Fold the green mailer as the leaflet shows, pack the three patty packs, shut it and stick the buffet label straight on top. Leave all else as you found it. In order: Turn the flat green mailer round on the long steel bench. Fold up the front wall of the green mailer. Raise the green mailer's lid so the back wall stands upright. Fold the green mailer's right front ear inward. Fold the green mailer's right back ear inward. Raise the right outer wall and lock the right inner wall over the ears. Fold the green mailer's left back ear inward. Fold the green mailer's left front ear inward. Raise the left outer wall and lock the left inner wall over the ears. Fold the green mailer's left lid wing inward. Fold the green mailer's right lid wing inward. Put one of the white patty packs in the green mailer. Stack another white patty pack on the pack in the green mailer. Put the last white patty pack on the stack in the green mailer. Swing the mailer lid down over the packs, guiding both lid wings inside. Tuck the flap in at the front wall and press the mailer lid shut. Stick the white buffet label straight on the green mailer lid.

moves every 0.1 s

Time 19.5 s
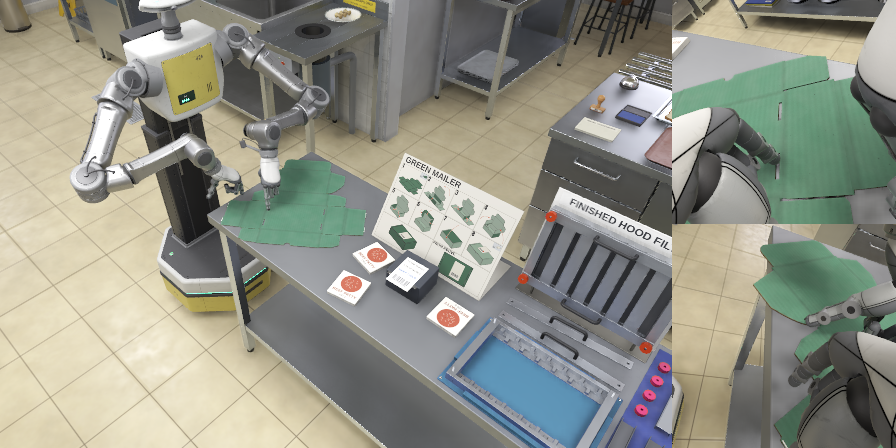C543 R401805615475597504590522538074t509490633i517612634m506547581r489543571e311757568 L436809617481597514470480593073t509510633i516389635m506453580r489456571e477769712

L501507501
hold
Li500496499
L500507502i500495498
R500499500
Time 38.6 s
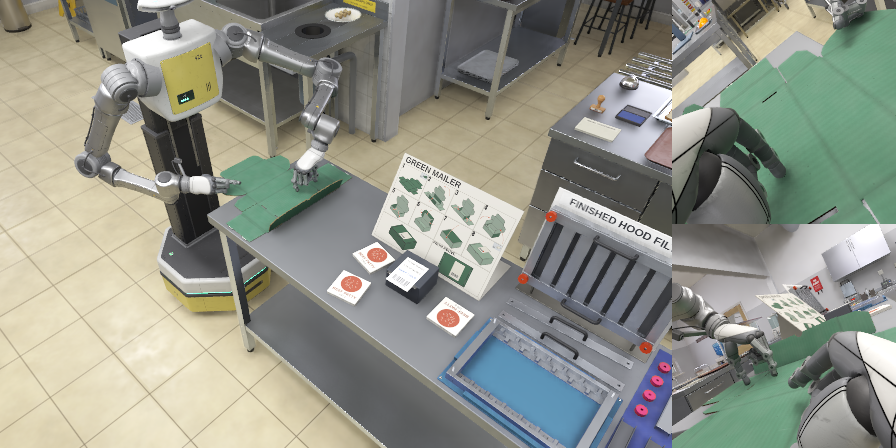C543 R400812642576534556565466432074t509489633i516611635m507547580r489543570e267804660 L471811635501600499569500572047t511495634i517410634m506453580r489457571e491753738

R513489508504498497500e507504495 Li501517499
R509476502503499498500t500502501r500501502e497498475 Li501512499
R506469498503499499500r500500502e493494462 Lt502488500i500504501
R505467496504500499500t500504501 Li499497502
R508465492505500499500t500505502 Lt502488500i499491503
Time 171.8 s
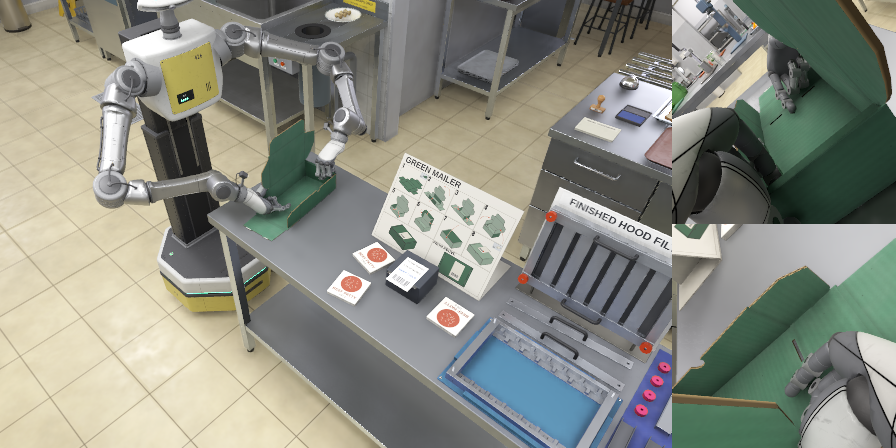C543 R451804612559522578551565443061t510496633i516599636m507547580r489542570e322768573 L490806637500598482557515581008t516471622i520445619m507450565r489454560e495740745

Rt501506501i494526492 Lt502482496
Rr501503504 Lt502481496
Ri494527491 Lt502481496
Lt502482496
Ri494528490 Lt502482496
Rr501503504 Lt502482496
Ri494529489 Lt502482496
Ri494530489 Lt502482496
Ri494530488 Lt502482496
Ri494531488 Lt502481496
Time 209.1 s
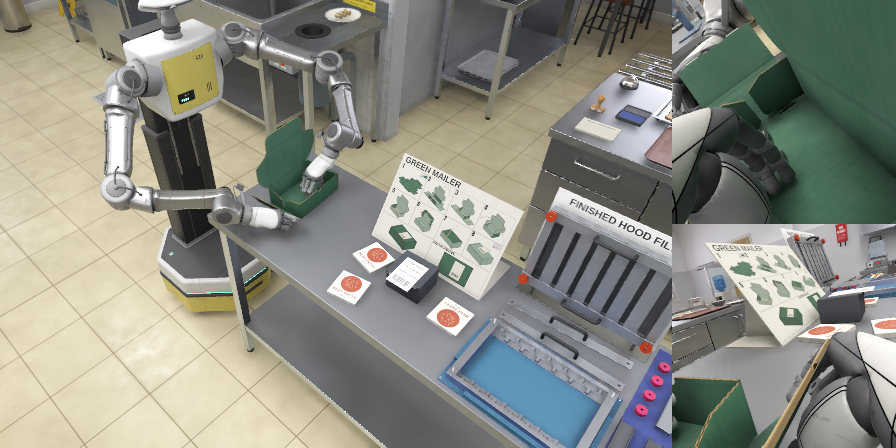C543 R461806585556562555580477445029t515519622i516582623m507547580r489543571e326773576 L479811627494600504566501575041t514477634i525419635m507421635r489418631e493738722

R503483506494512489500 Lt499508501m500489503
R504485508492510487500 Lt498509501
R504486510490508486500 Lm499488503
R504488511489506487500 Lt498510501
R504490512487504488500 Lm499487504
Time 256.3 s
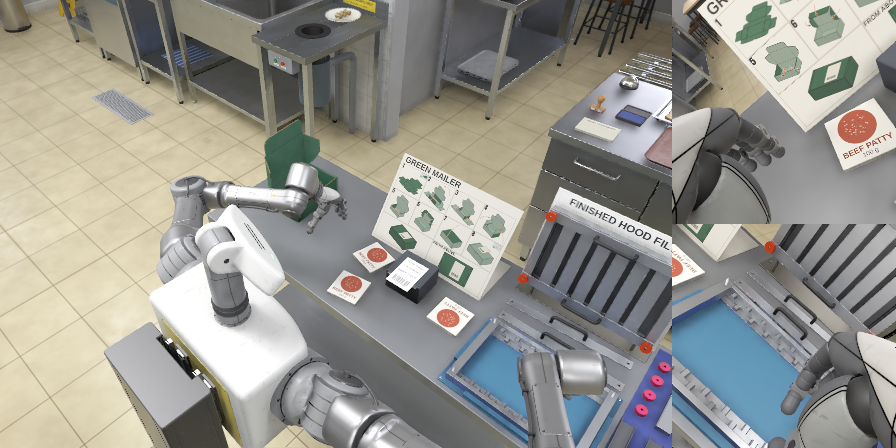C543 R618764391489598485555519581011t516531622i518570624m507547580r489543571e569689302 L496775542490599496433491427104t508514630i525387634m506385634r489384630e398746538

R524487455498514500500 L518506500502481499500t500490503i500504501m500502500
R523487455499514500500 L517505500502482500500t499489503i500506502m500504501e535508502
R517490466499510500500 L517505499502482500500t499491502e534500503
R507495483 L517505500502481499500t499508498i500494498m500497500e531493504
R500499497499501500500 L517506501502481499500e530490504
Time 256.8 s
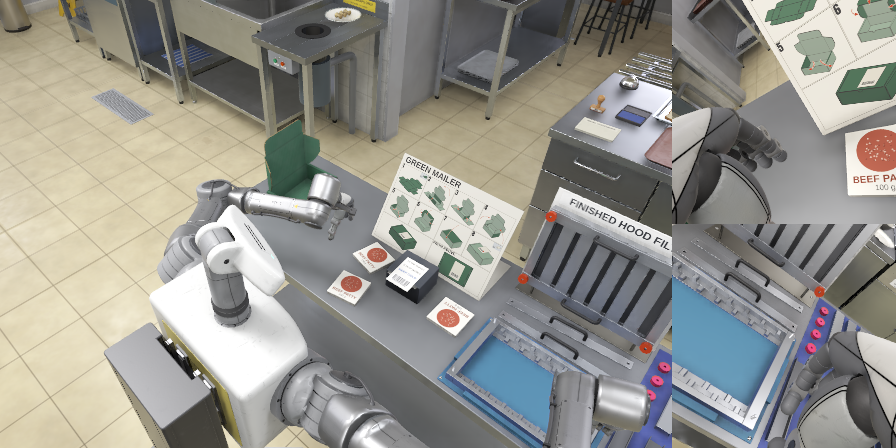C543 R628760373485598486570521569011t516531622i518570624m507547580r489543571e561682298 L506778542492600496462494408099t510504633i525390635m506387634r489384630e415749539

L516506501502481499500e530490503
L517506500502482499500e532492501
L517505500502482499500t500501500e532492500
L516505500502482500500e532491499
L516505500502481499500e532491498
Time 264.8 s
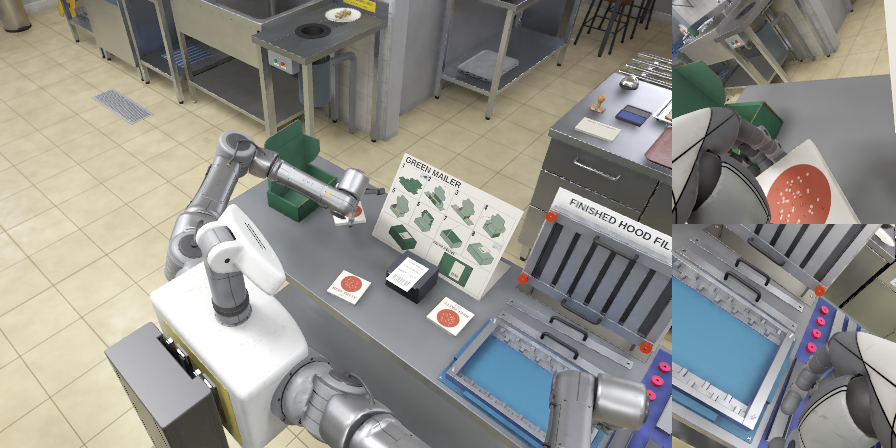C543 R628760373485598485570521569011t516531622i518570624m507547580r489543571e562682298 L510788573498600501515502401095t509506633i525395636m506395635r489395631e431713544

L473497533500518500500t498482502
L474496533500518499500t498482502
L474499533500518499500t497482501i500508501
L474499533500518499500t497482501e467494498
L474500533500519500500t497482501
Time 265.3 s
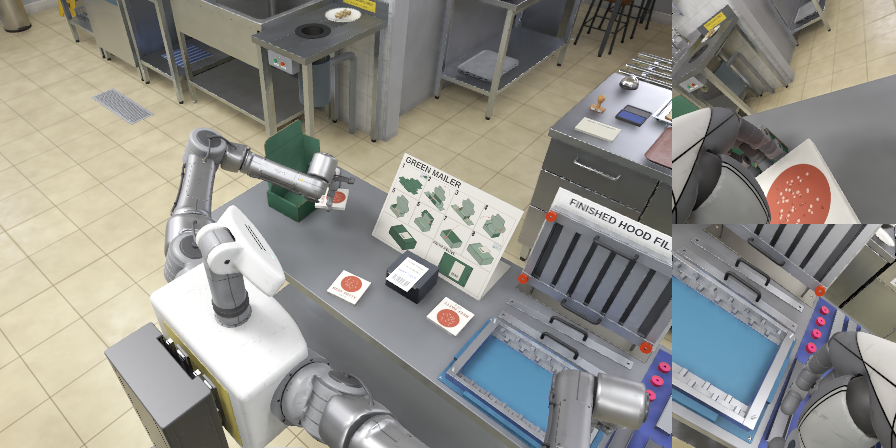C543 R628760373485598485570521568011t516531622i518570624m507547580r489543571e562683298 L499787588498600501485501401094t509506633i525395636m506395635r489394631e411710544

L475499533501519499500t497482502m500506501
L475500533501518499500t497482502
L475499532500518499500t497482502
L475500531500516499500t497482502
L475501530500513499500t497482502e492497498
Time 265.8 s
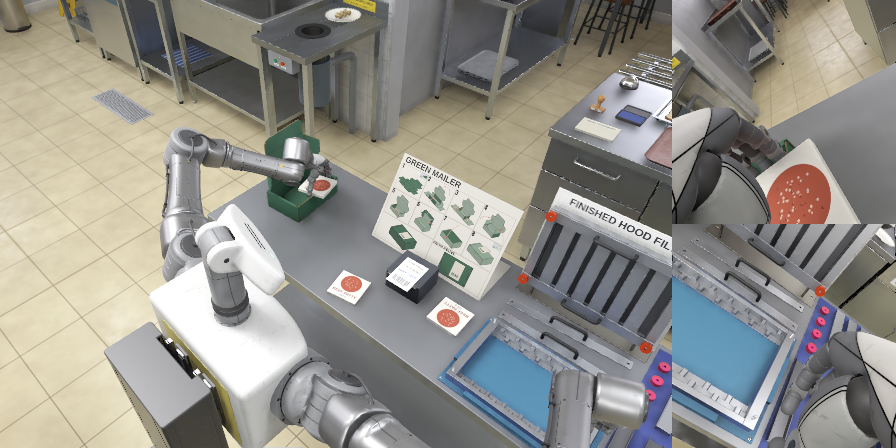C543 R628760373485598485570521569011t516531622i518570624m507547580r489543571e562683298 L485788607499600502452501412094t509506633i525395636m506395636r489394631e399709542

L476502528500508500500t497482502e497498499
L478502525t497482501
L478504523501501500500t497482501
L480504521t497483501
L487502513t497483502
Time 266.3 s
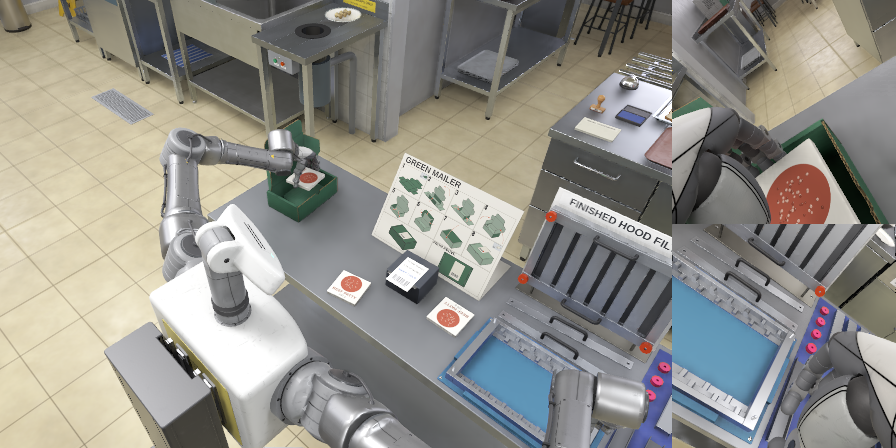C543 R628760373485598485570521569011t516531622i518570624m507547580r489543571e562683298 L474790619499600502447502415094t509506633i525395636m506395636r489394631e397709541

L495499504t496483502
Lt496482502
Lt496482502
L499499499t496482502
Lt496482501r501504500
Lt496482501
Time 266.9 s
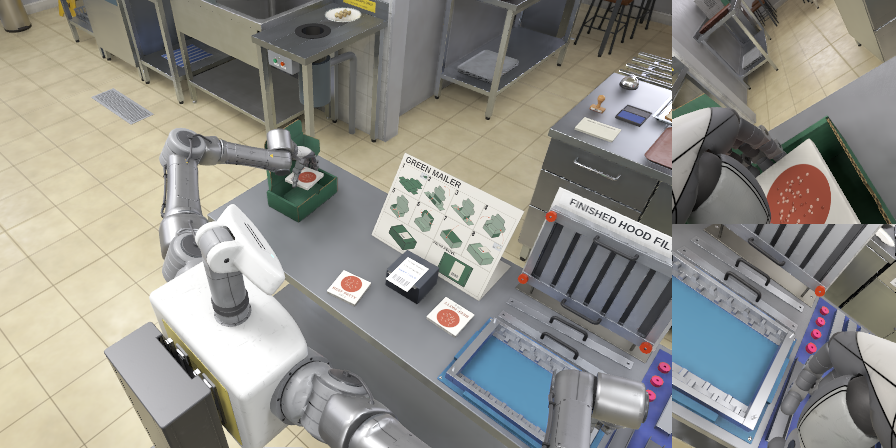C543 R628760373485598485570521568011t516531622i518570624m507547580r489543571e562683298 L473790620499600503447502415094t509506633i525396636m506395636r489395631e397709541

Lt496482501
Lt496482502
L500499498t496482502r500504501
Lt496482502
L499499499t496482502
L499505499t496482502r500503500
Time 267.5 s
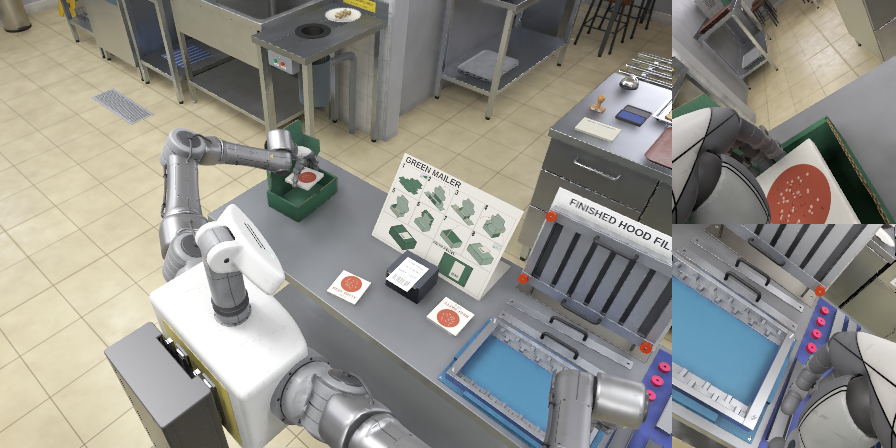C543 R628760373485598485570521569011t516531622i518570624m507547580r489543571e562683298 L473790620499600503447502415094t509506633i525396636m507395636r489395631e397709541

L500516499501500502500t496482502
L500525499502500504500t496482502e511512503
L500527499503500504500t496482501e513514504
L500526499503500504500t496482501i499509501r500504501
L499525498503499504500t496483501
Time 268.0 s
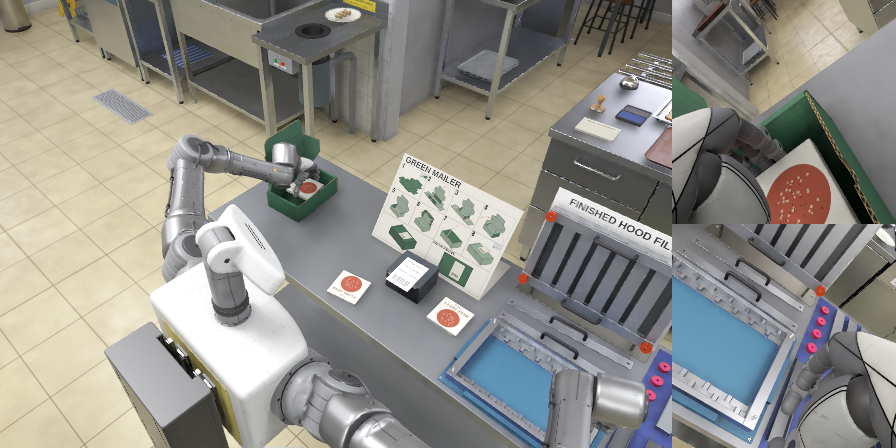C543 R628760373485598485570521568011t516531622i518570624m507547580r489543571e562683298 L473803620493600506447501415094t509506633i525396636m507395636r489395631e401715542

L499521498t496483502
L499517498501500501500t496482502m500505500r500503500
L500512500t496482502r500502500
L500509500t496482502
L500506499t498491501i500504501m500502500r500501500
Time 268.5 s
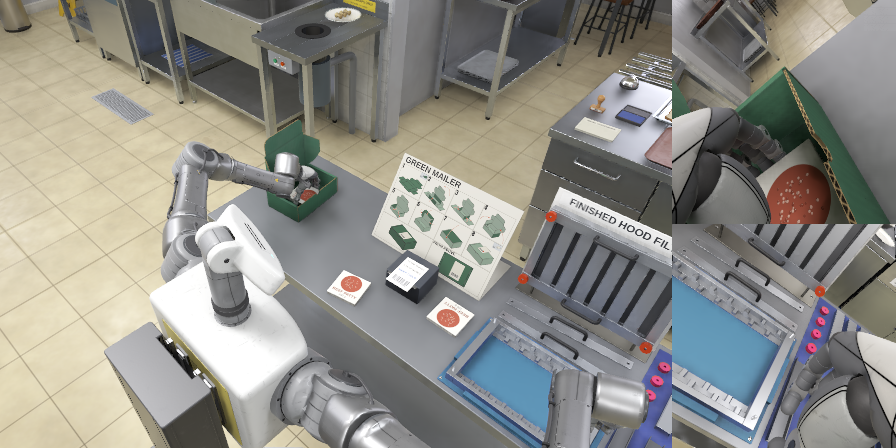C543 R628760373485598485570521569011t516531622i518570624m507547580r489543571e562683298 L473810620491599508447502415094t509506633i525396636m507395636r489395631e403721543

Lt500501500i500501500m500501500r500501500
Li500499500m500499500r500499500
hold
Lt500499500i500499500m500499500r500499500
Lt500500501i500499500m500499500r500498500
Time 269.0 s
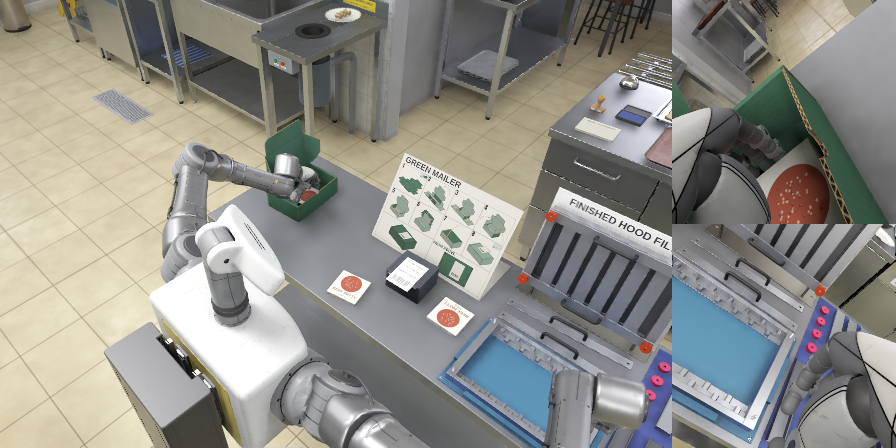C543 R628760373485598485570521569011t516531622i518570624m507547580r489543571e562683298 L474811620491599508448502415099t509509633i525394635m507394635r489394631e403722543

Lt499504499i500496500m500494500r500495500
Lt499507498i500490498m500489499r500491499
Lt500504498i500488497m500488498r500492498
Lt500501499i500492497m500494498
Li500499499m500500499
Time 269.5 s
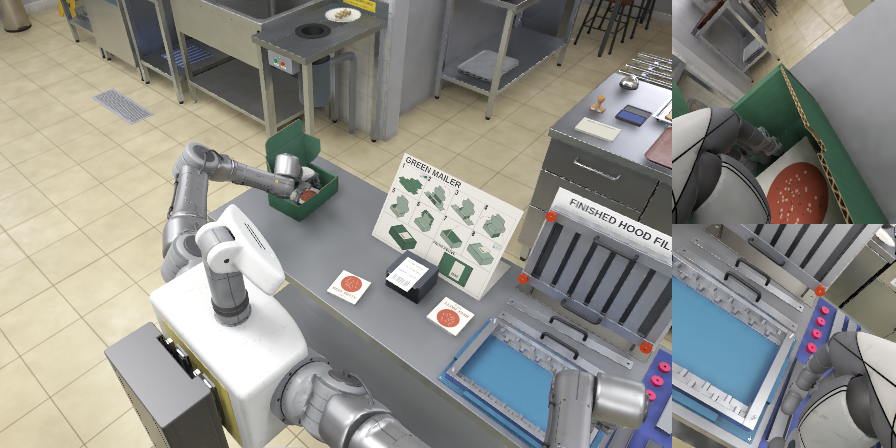C543 R628760373485598485570521568011t516531622i518570624m507547580r489543571e562683298 L473811620491599508447502415104t508514631i525383633m507382634r489384630e403722543

Li500501500
hold
hold
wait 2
L499491499
L499477499
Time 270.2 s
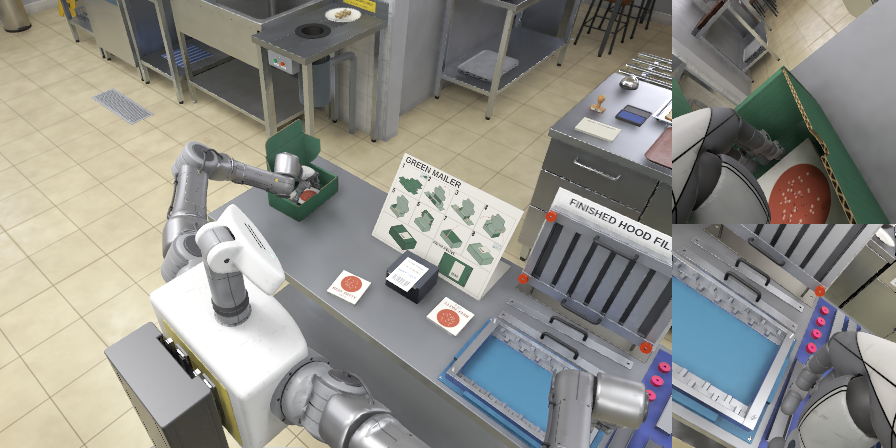C543 R628760373485598485570521568011t516531622i518570624m507547580r489543571e562683298 L473810620491599508447502415104t508514631i524388635m507383634r489384629e403721543

L499466500
L499463499
L501464497e498479499
L504467494e500480499
L510472488499500498500
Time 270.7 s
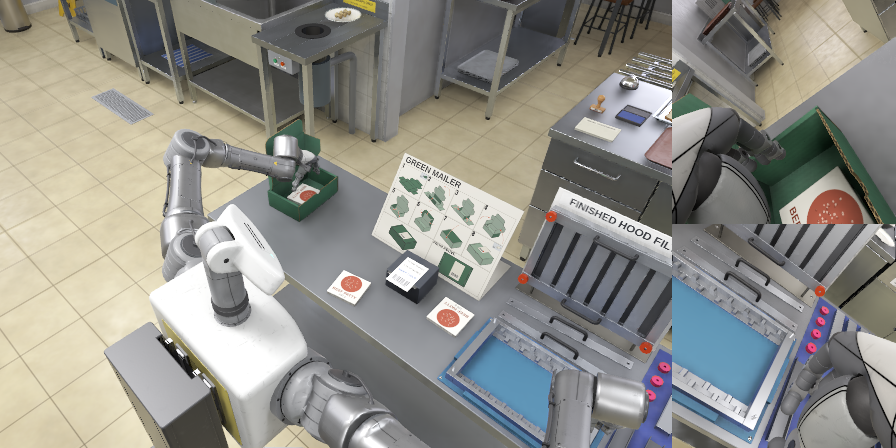C543 R628760373485598485570521568011t516531622i518570624m507547580r489543571e562683298 L475791618491599508448502415104t508514631i524388635m507383634r489384629e399710542

L519480479497500496500
L524484474497500495500
L528487470496500495500
L522490475497500496500
L512495487
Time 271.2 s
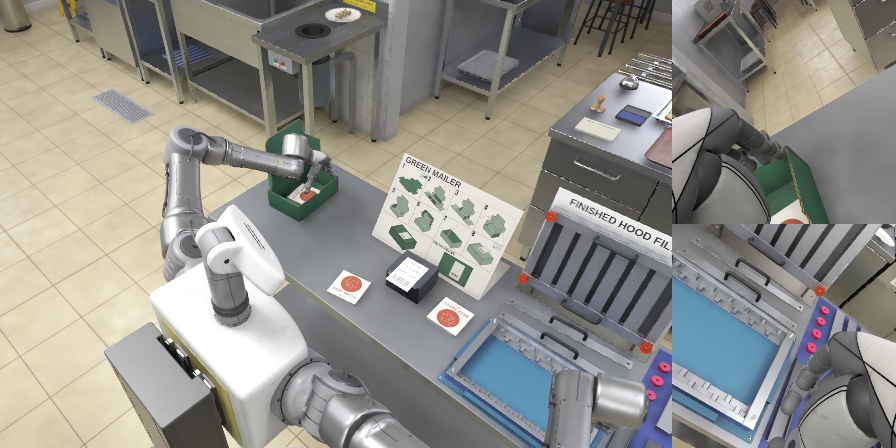C543 R628760373485598485570521568011t516531622i518570624m507547580r489543571e562683298 L486785606499600503448502415104t508514631i524388635m507383634r489384629e399707541

hold
L499500500
hold
L501499488
L507499468e496498499
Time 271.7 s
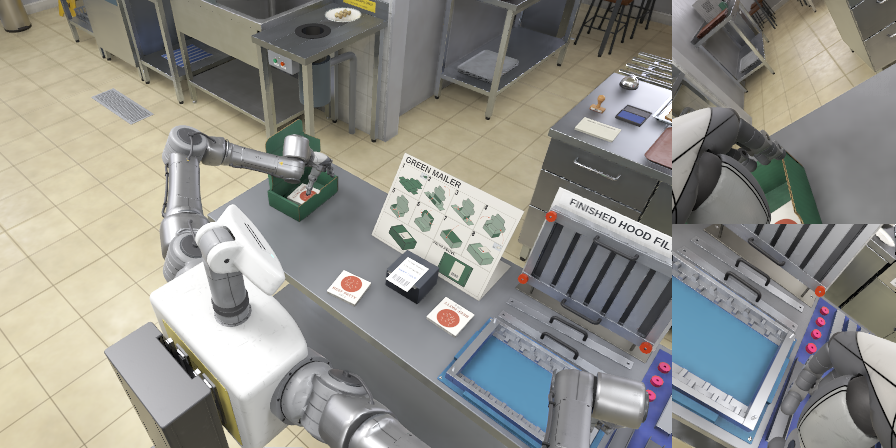C543 R628760374485598485570521568011t516531622i518570624m507547580r489543571e562683298 L488785603499600503448502415104t508514631i524388635m507383634r489384629e399707541

L511500453e496498499
L512500447e497497499
L512501447499500500500
L512500448
L512501448
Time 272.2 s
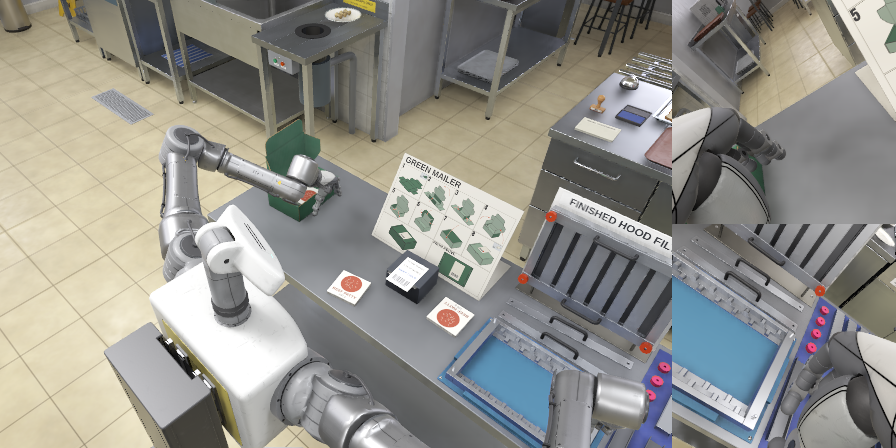C543 R628760373485598485570521568011t516531622i518570624m507547580r489543571e562683298 L494785579499600503448502415104t508514631i524388635m507383634r489384629e397706541

L513501447
L513501447499500500500
L512501448e516503504
L512501448e521503504
L512500448e525505504
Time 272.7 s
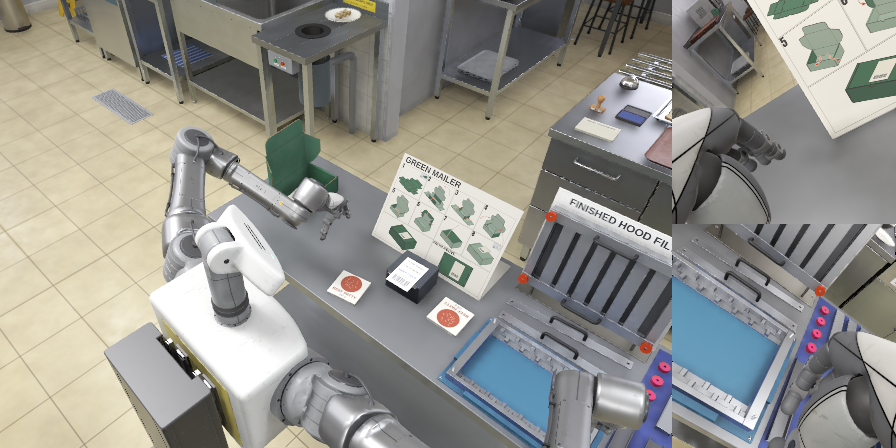C543 R628760373485598485570521569011t516531622i518570624m507547580r489543571e562683298 L502786549500600503448502414104t508514631i524388635m507383634r489384629e403709542

L512500448e528509504
L512500448e531510504
L512501448499500500500e537510502
L512501448e539509502
L511504451
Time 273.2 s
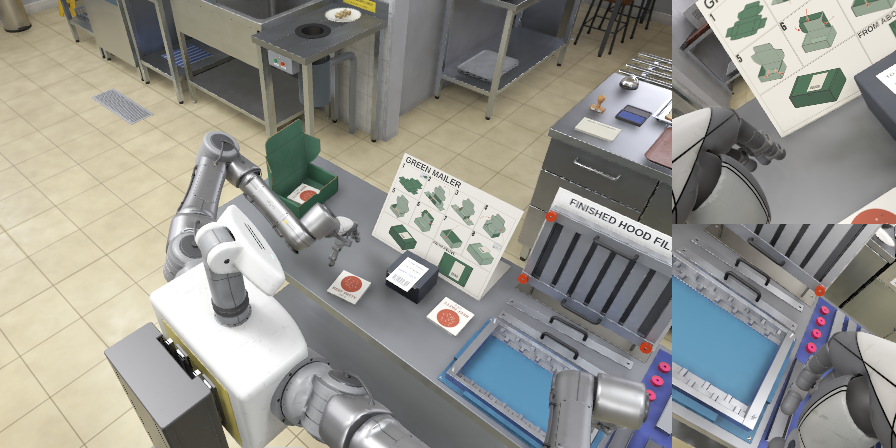C543 R628760373485598485570521569011t516531622i518570624m507547580r489543571e562683298 L508786525500600502449502414104t508514631i524388635m507383634r489384629e419713544

L510508456
L507520467
L504534481e521529497
L501534492e512525497
L499518498e506511498
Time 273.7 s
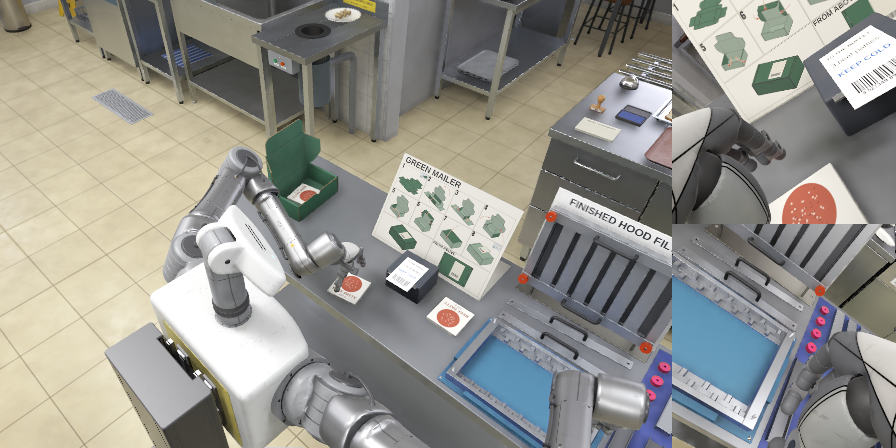C543 R628760373485598485570521569011t516531622i518570624m507547580r489543571e562683298 L512799510499600502448501414104t508514631i524388635m507383634r489384629e433725543

Le502503499
hold
hold
L499510500
L499521501
